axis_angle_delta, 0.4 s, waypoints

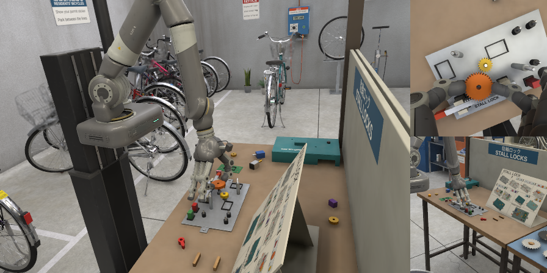R 447 32 45, 22 -10 -97, -30 -95 3, 42, tips 0 -33 158, 30 111 167, 0 32 160, -30 107 171. Base. Camera 874 -759 599, -47 80 -38, 88 47 -10

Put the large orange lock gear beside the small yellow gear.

position: 0.1 0.1 -0.6; rotation: 1.00 -0.06 -0.07 0.4; gripper: 2.7; thumb: 0.0 0.4 -0.1; index: 0.0 0.0 0.0; middle: 0.0 -0.6 -0.2; ring: 0.0 0.1 -0.1
base: 0.0 0.0 0.0
